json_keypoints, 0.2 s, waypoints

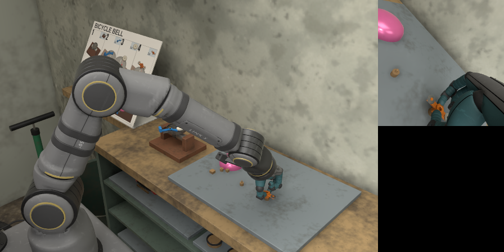R 490 -205 24, 0 0 -100, 100 -1 0, 4, tips 15 26 90, 16 48 91, 5 37 58. Base. Camera -153 -652 634, 58 66 -48, 74 -68 -3
{"arm": {"points": [489.3, -205.8, 143.5, 477.8, -205.2, 23.5, 501.5, -205.3, 23.6], "thumb": [14.8, 25.8, 90.3], "index": [16.0, 47.7, 91.5], "middle": [5.1, 36.6, 58.4]}, "base": [0.0, 0.0, 0.000]}

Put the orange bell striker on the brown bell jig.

{"arm": {"points": [489.5, -203.5, 173.3, 479.1, -202.9, 53.3, 500.5, -203.0, 53.4], "thumb": [15.1, 27.2, 90.0], "index": [16.2, 45.9, 90.6], "middle": [5.1, 36.5, 58.9]}, "base": [0.1, 0.8, -0.001]}
